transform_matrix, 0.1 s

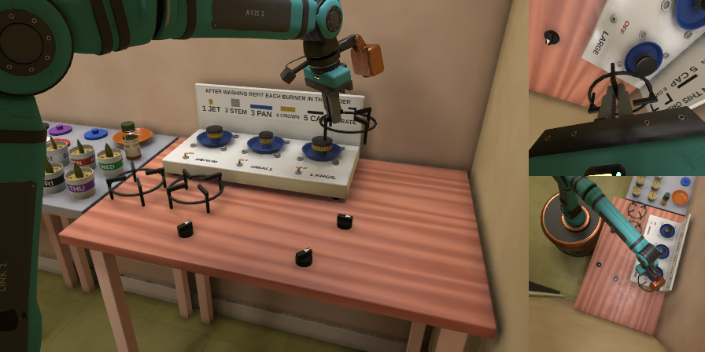R 834 -117 184, 24 -10 -97, 37 93 0, 6. Camera 45 -569 522, 67 56 -48, 63 -77 -2
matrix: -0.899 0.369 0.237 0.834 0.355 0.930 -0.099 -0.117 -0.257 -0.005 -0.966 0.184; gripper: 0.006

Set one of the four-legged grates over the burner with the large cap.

matrix: -0.884 0.401 0.239 0.845 0.388 0.916 -0.102 -0.056 -0.260 0.002 -0.966 0.169; gripper: 0.000
